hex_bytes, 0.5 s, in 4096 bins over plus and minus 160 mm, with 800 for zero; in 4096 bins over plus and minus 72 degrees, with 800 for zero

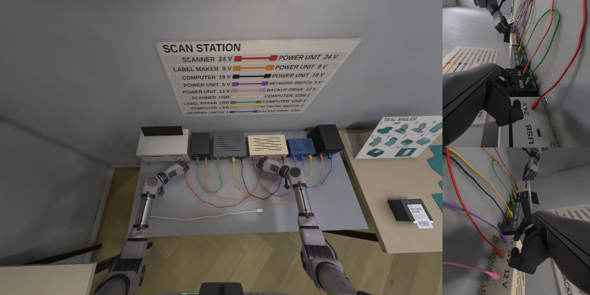R 251 842 278, -8 75 66, -98 -17 7, 5, tips 16 32 109, 22 60 110, 5 44 73, -11 40 65, -27 38 59. L -233 841 261, 2 67 74, -97 19 -14, 5, tips 15 -32 109, 22 -61 110, 5 -43 73, -11 -40 65, -27 -38 59. Base. Head 0 66. Camera 934, 0 91 41, 100 0 0

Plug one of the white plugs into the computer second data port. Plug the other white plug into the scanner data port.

8137FF7D2800800800F268008008008008008008007FF80E8017FA80F80080080080C8057C67FD804801F3D8008008008008008008008008008037FD80D7FF80180F800800800800800
